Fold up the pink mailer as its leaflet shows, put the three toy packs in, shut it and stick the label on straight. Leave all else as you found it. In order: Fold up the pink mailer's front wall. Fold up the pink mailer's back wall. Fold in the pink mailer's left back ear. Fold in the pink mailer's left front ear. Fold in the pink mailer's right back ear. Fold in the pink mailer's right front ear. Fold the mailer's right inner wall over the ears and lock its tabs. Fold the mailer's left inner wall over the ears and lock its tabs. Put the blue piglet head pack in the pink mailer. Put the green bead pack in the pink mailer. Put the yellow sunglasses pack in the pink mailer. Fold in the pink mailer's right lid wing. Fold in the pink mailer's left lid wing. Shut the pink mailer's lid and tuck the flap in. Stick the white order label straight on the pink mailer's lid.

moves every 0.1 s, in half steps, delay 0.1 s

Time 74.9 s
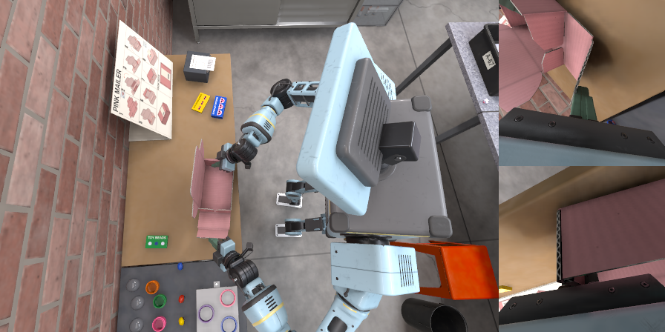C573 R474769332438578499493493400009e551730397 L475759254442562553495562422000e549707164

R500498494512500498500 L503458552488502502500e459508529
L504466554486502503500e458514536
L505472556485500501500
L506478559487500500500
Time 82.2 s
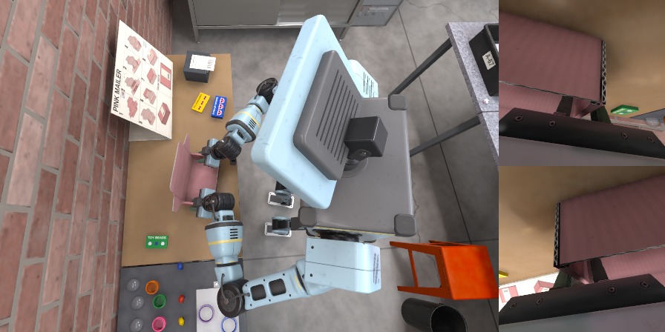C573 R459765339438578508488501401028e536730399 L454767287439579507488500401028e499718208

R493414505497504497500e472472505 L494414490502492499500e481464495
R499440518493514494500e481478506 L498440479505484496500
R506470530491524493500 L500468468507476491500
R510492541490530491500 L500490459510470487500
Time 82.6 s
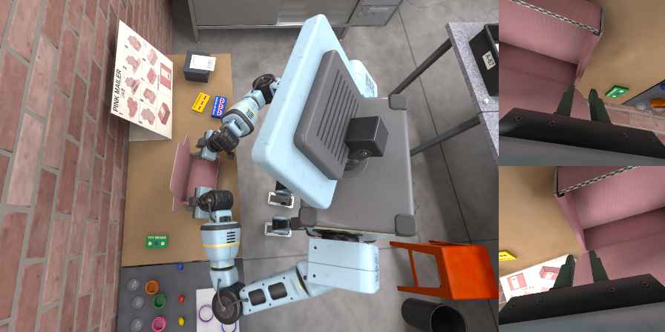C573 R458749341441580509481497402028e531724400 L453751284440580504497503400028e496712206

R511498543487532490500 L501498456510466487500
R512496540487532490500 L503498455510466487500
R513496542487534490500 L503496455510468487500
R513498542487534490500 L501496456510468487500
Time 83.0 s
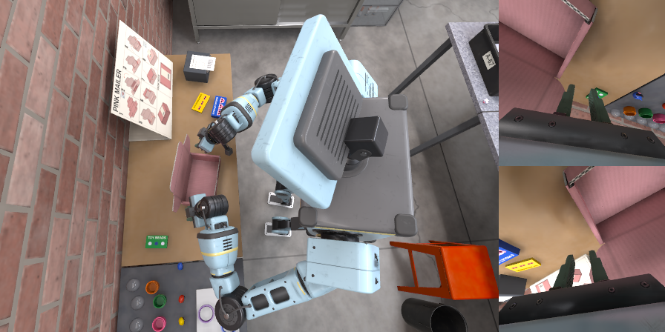C573 R461748350450585514458491410028e533725401 L453750274449586497522509403028e498713202

R513498542489532489500 L502496458510468487500
R511498543489532489500 L499498460508472488500e507494480
R513498542487532490500e507498512 L493498462507478486500e503490481
R514498544488532492500 L488498466505484487500e502490484
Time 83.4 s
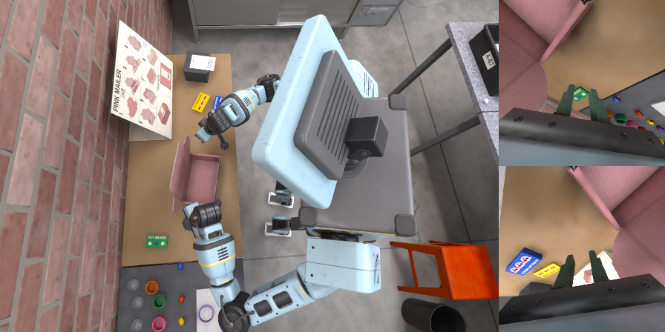C573 R464748360461591517436487424028e535726402 L453749265458591492544513411028e500712198

R515498546490532491500 L483500468505490485500
R516500545490532491539e509488522 L474500474503498486540
R516502545488532492500e510476535 L467500477503506486540
R515502548488532492500e511474537 L462502481502514484540
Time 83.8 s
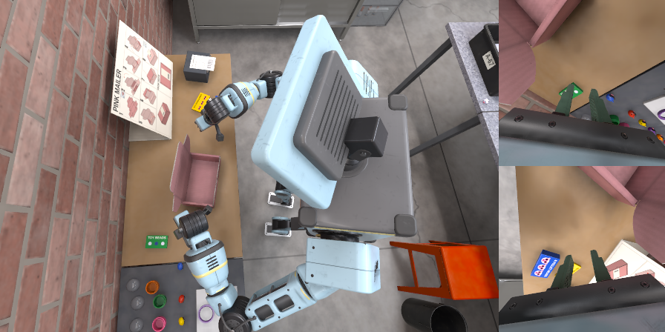C573 R467747370471594517419486443040e537725406 L448749258469595493550510414037e500710195

R516500550487532490500e514476535 L456502483500520485526
R519502551487532490500e516474534 L452502487500526485500
R519502551488534492500e520472537 L446502490500530485500
R519502551488534492500e520472537 L444504490499532483500
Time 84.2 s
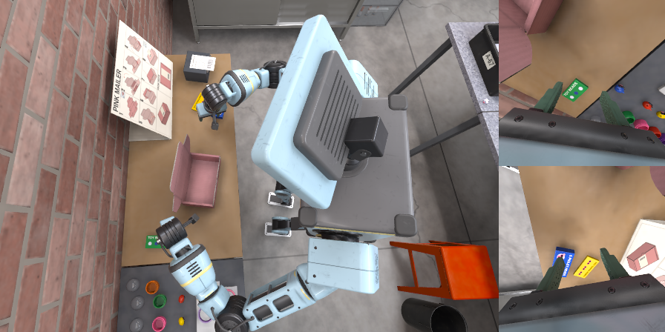C573 R471748380482597514407488466067e541719414 L438750255480598498536505407071e498706196

R519502551490532491500e521472535 L446504490498532484500
R517502551490532491500e523470534 L445502488498532486500
R519502551488532492500e523468534 L445502488500532485500
R519504551488532492500e525474529 L452512489499530487500
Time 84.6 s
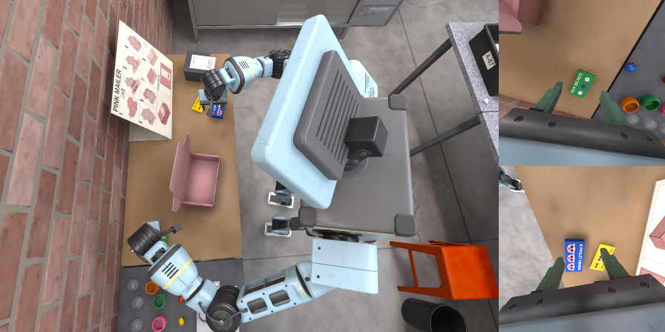C573 R475748392492599509401492492067e545713422 L426751252493600500513501401071e492702204

R518504549488532492500e524482521 L462526492498522490500
R516512543491528493500 L474544494500514494500
R514530533493522494500 L488566498
R508546520494514496500 L499562498500502500500
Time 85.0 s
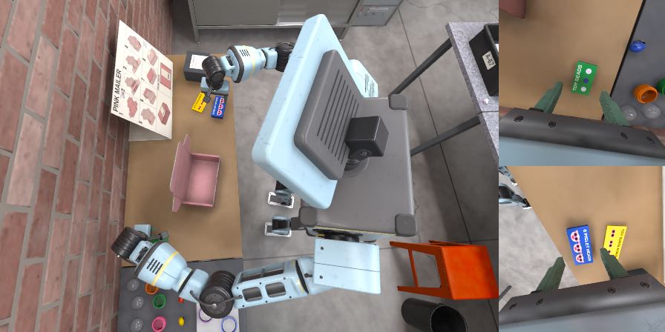C573 R479751402499600502401498514067e551709427 L419758250500600501499501400071e487699215

R504560509 L499530498
R502558504
R500532500
hold
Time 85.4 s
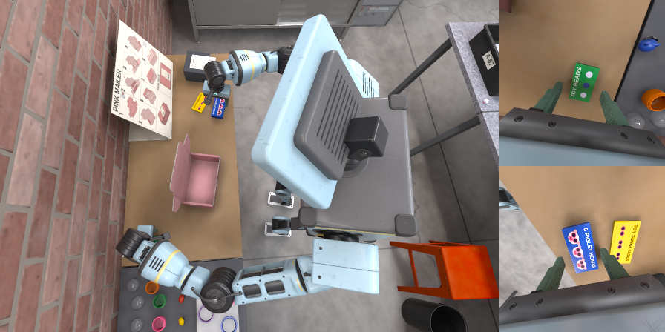C573 R479762404500600500402500519067e553712426 L419764250500600500498500400071e488702217

hold
R500512500 L500516500
R500526500 L500530500
R499534498 L500536500500502500500
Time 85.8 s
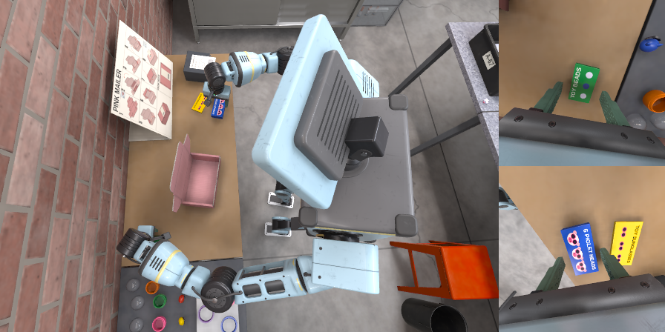C573 R479764404500600500402500518067e554713426 L419766250500600500498500400071e488702217

R499532498500498500497 L499534498500502500497
R500524500500498500496 L501528497
R500516500 L500518500498500501497
R500508500500500500497
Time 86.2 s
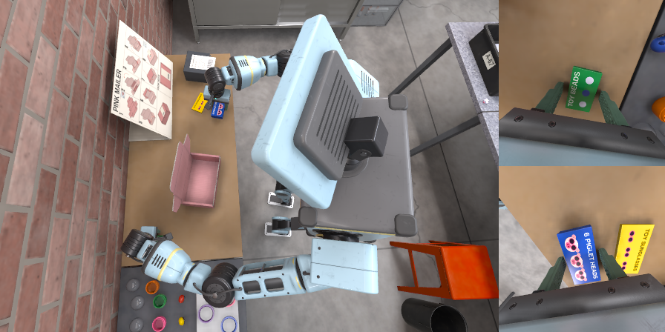C573 R479770403500600500402500518063e554715424 L419773250500600500497500400065e488705220

L500502500500500500497
hold
R500498500500500500497 L500500500500500500497
hold
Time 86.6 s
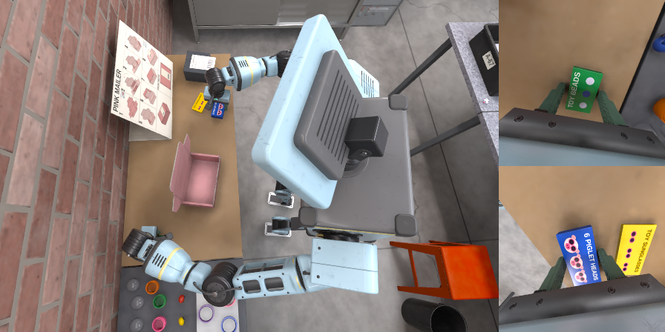C573 R479771403500600500402500518057e554716424 L419773250500600500497500400059e488705220

R500500500500500500497 L500500500500500500497
hold
L500500500500500500497
hold
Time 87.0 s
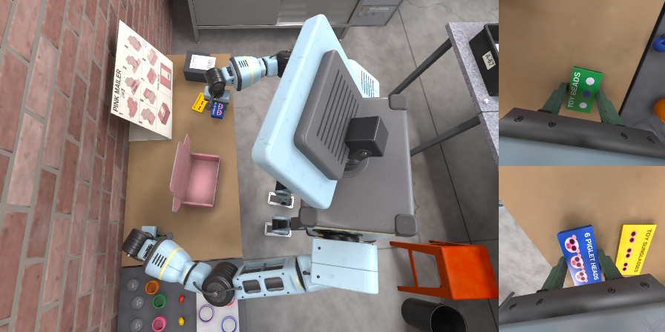C573 R479771403500600500402500518055e554716424 L419773250500600500497500400053e488705220

L500500500500500500497
hold
hold
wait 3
R500464500
